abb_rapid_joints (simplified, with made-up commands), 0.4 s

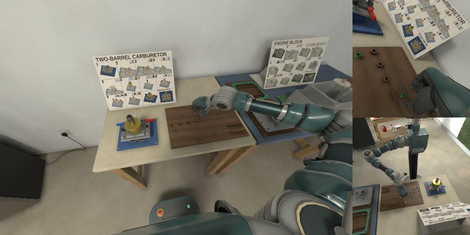R joints 75 69 -90 115 58 -46 25, 519 -211 40, 6 -8 -99, 86 50 1, 10, tips 15 29 125, 15 66 126, 6 43 74, -10 40 66, -21 39 59. Torso joints 681. Base. Head -10 52. Camera 127 -18 548, 60 -10 -79, -17 -98 0
MoveAbsJ [74.8,69.0,-89.8,115.4,58.0,-46.3,25.2], v10, fine, tool0;
g_MoveTo 10.0;
Set_thumb [15.2,29.4,124.8];
Set_index [15.3,65.5,125.9];
Set_middle [6.4,43.4,74.4];
Set_ring [-10.4,39.9,66.5];
Set_little [-21.2,39.1,59.3];
Set_torso [681.3];
Set_base [0.0,0.0,0.0];
Set_head [-10.0,52.0];

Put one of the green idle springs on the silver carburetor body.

MoveAbsJ [73.2,68.5,-90.1,114.6,56.2,-45.1,25.9], v30, fine, tool0;
Set_thumb [15.4,29.4,124.8];
Set_index [15.5,65.6,125.3];
Set_ring [-9.9,39.9,65.9];
Set_little [-21.6,39.1,59.6];
Set_base [0.1,-0.1,0.0];
